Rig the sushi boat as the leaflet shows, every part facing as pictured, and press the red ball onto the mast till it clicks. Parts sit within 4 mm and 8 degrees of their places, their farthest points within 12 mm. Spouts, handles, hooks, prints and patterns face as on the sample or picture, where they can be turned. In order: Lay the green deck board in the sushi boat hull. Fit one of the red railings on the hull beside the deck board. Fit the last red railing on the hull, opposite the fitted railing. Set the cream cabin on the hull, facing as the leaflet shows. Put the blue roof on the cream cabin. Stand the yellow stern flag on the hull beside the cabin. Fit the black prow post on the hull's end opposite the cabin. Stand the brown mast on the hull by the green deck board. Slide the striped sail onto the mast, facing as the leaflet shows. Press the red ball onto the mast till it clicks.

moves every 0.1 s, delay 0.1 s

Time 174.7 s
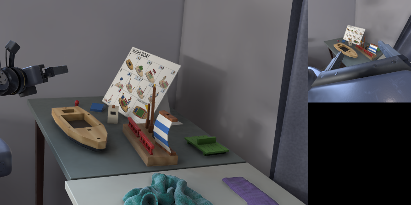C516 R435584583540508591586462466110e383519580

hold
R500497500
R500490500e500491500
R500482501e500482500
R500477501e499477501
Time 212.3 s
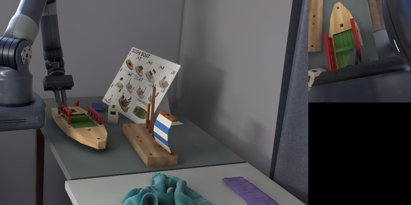C516 R423649714529579446411501454011e402520729

R500503499
R500505499
R500505500
R500505500
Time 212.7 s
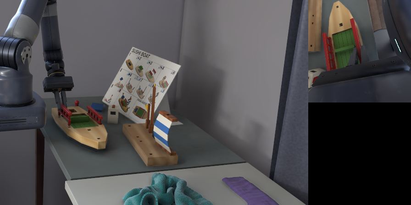C516 R423651714529579446411500454011e402521730

R500505499
R500506499
R501509499
R501511499
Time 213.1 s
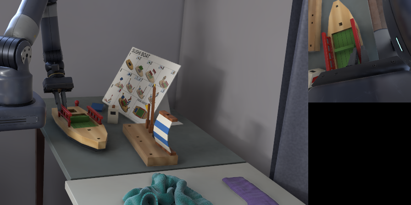C516 R423652714529579446411501454011e402522731

R500500499
hold
hold
hold
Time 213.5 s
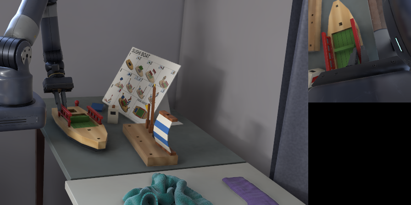C516 R423652714529579446411501454011e402522731

R501499499501500500500
hold
R500501499
R500503499
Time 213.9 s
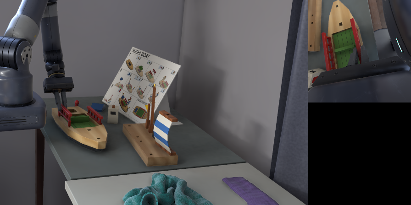C516 R423651714529579446411501454011e402522731

R500505500
R500507499
R500510499
R500500499500500500500
hold
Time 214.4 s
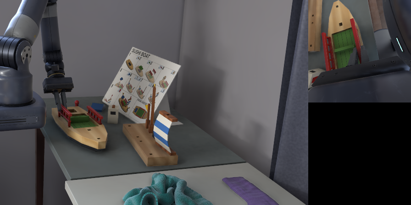C516 R423652714529579446411501454011e402522732

R501500498501500501500
hold
hold
hold
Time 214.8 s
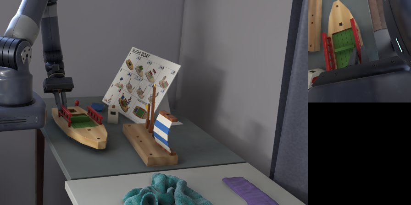C516 R423652714529579446411501454011e402522731

hold
R500497499
R500494498
R502494496
R503496495
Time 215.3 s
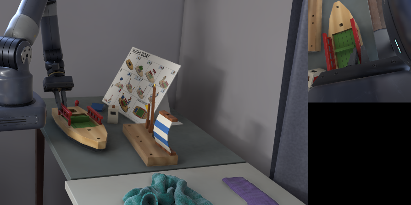C516 R424650713529579447411501454011e402520729

R502498496
hold
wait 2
R500501499
R500504499
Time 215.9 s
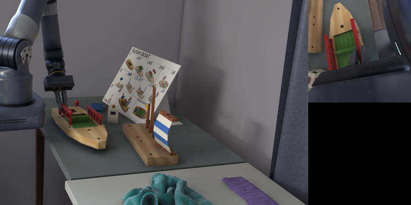C516 R424649712529579446411501454011e402520729

R500505499
R500505499
R500505499
R500505499
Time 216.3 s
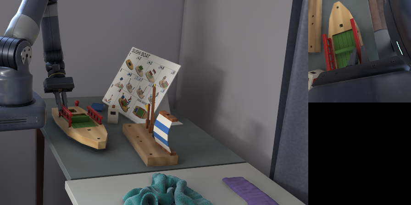C516 R424651712529579446411501453011e403522731

R500505499
R501506499
R501506499
R501506499
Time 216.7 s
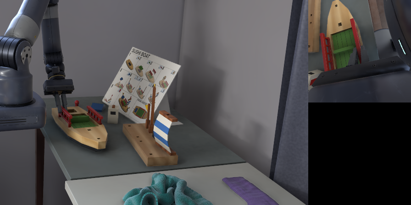C516 R424654712529579446411501454011e404524733

R501506499
R501506499
R501506498
R501506498
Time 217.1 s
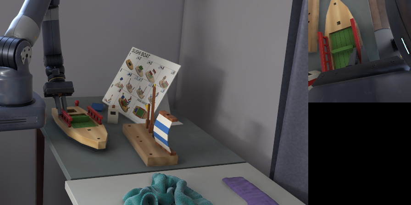C516 R424656712529579446411501454011e404526735

R501505498
R501506497
R502508497
R502510497
R501500499
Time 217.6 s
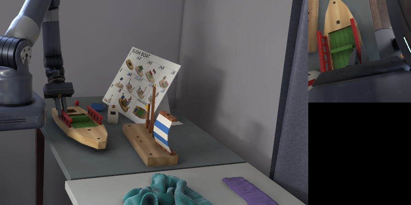C516 R424657712529579446411501454011e405527736

hold
hold
hold
hold
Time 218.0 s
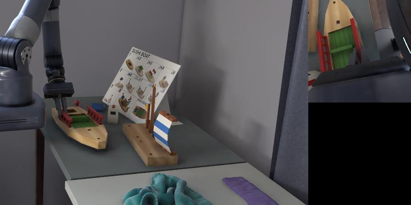C516 R424657712529579446411501454011e405526735

hold
R501500498500499500515
hold
R501499498501500500500
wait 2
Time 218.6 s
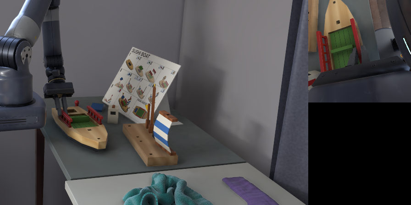C516 R424657712529579446411501454017e405526735

hold
hold
hold
R497489503
R496479508
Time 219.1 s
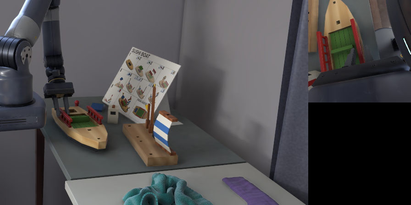C516 R424657712529579447411501453026e405526735

R498477510500499500500
R502480511500497500500
R509485514501493501500
R516491517501489501540
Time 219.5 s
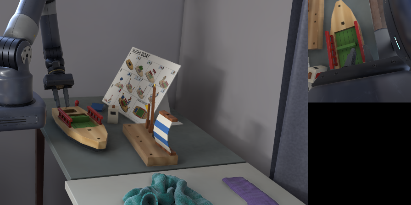C516 R424648717530580447413501451026e400519728

R521495520502485501540
R524497521502482502540
R525498521502482502540
R525499521503482502500
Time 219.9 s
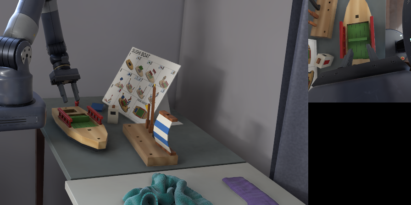C516 R432645725538581456425500434047e401517725

R525500521503481502500
R525501521502481502500
R525503521502482503500
R525503521502482503500
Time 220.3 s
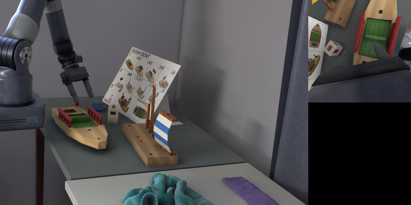C516 R443645735546584471446501416078e405517723

R525503521502482503500
R525504520501482503500
R525506520501481502500
R524507520501481502500
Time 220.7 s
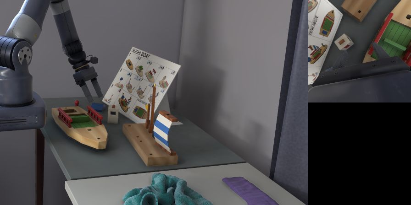C516 R456647745548587487474500404078e412519723

R523507519501483503500
R521508516501485503500
R519511513501488502500
R515512510501493501500
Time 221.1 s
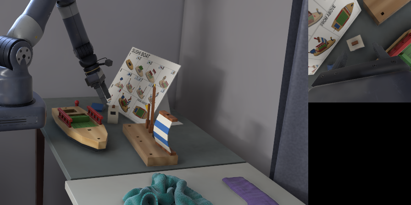C516 R464650752547588498496500400078e417521723

R508508505500496500500
R502502500500499500500
hold
R500499499
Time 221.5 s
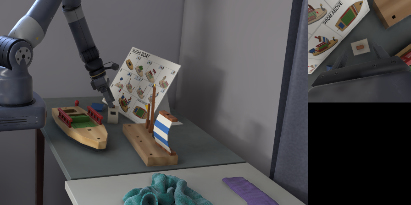C516 R469654755546589502503500400078e421525725

R500501499
R502506499
R503512498
R504516498500499500500
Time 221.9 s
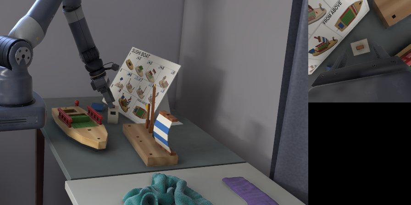C516 R469655755546589502503501400078e422526726

R505517499
R505515499
R504512499501500500460
R502507499501500500460
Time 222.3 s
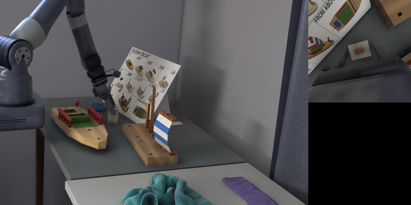C516 R471662755546589502504500400078e426531729

R501503499500500500460
R500500499500500500460
R499499499500500500460
R499499499500500500490
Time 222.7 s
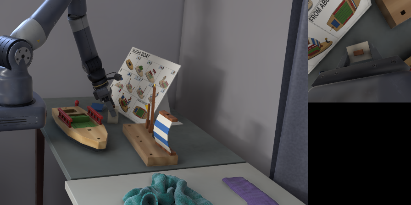C516 R472664755545589503504501400055e427533730

R500499499500500500490
R500499499500500499490
hold
hold
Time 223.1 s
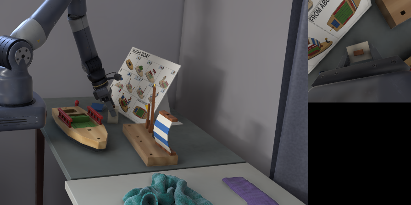C516 R472664755546589502504501400054e427533730

hold
R500491499501499500500
R499483499501498500500
R497481499500494500500
R496483499500489500500
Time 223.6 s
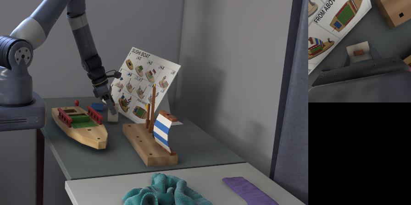C516 R472661755546589504505501400054e426530728

R495485499500485500500
R493487498499482500500
R492489498499481501500
R491490498499482501500
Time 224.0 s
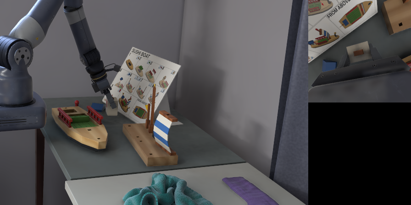C516 R469654755545589512526500403054e424524723

R490491498499482500500
R490491498499481500500
R490492497499481500500
R489492496499482500500
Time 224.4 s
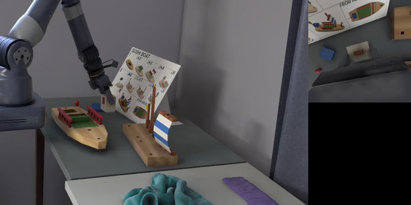C516 R465650754538589524555498416054e422519716

R488492496499482500500
R488494496499482500500
R489494497499482500500
R488494497499481499500
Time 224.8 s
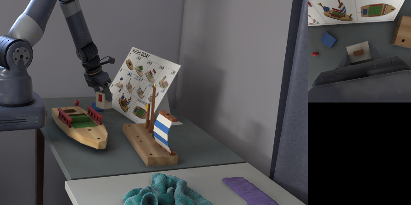C516 R461648753532589531573497432054e421516712

R489494497499481499500
R488495496500481499500
R488496496500482499500
R488495497501482499500
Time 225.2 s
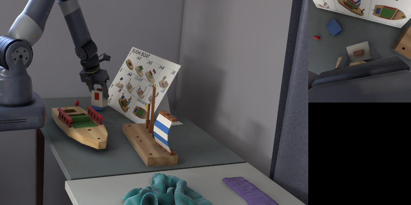C516 R456645752524590537590495456054e420514709

R488496497501482499500
R488496497501481499500
R488496497501481499500
R488496496501482499500
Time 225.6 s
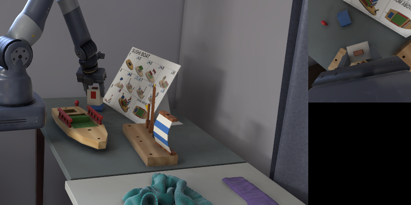C516 R450644751514589544598493482054e420513705

R487497496501482499500
R487497496501481499500
R487498497501481499500
R487498497502482499500
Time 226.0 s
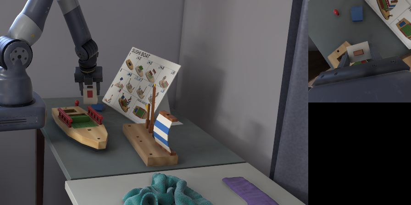C516 R445643750503588547599491510054e420512703

R486498496502483499500
R484498495501485500500
R479500493500487501500
R474502491499490503500
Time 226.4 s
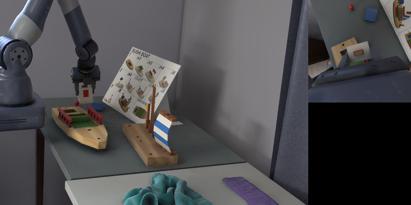C516 R439642749492587548593489535054e420512702

R470506490497493504500
R471510490496495505500
R481514492497497504500
R491516495498499503500
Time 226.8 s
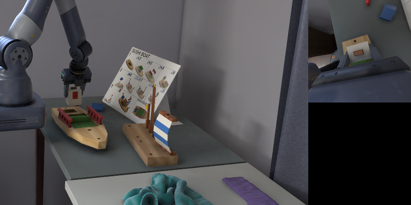C516 R427645745482588543589496546054e420512704

R498510498
hold
R500500499
hold
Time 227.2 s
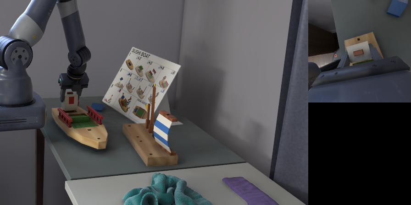C516 R425650744479589541588499547054e423515707

hold
hold
R500501500499500500500
R499503500
R499505500
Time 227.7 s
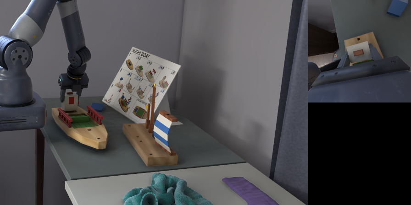C516 R425650744479589541588499547054e423516708

R500505499
R500505499
R500505499
R500504500
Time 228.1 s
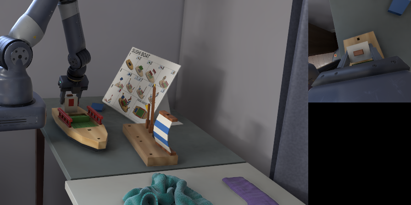C516 R424652744479589541588499547054e425517710

R500505499
R500506499
R500506499
R500506499
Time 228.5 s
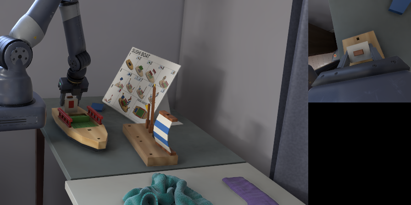C516 R425654744479589541588499547054e427519711

R500507499
R500507499
R500507499
R500506499
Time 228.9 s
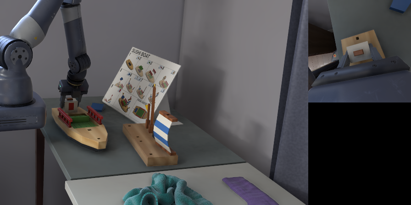C516 R425657744479589541588499547054e429521713

R500506499
hold
hold
hold
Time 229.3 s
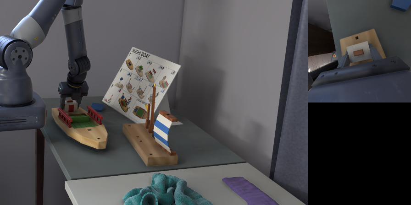C516 R425659744479589541588499547054e430523714

R500499499
hold
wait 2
R500500499500500500515
hold
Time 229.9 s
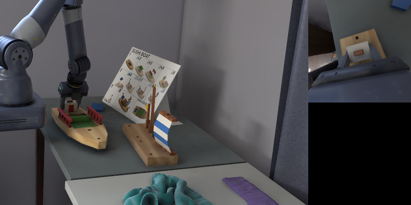C516 R425659744479589541588499547054e430523714

R499501499
hold
hold
hold
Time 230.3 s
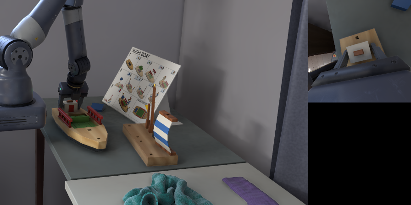C516 R425659744479589541589499547069e430523714

R502487496
R503475494
R504469495501501500500
R506470500501503500509
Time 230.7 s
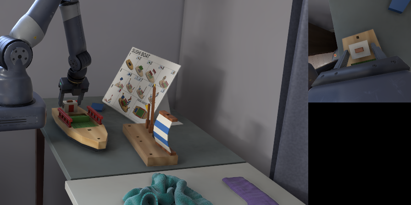C516 R425652743479589541589499546069e427518710

R508476510501506501500
R512482521502509501500
R516492533504513501500
R520500541505516502500
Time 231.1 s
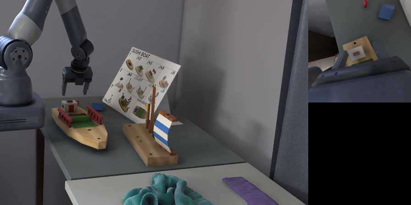C516 R430643749483588545593499537078e419512704

R522509546505517502500
R523514548505518501500
R522518548506519500500
R521520545506519500500
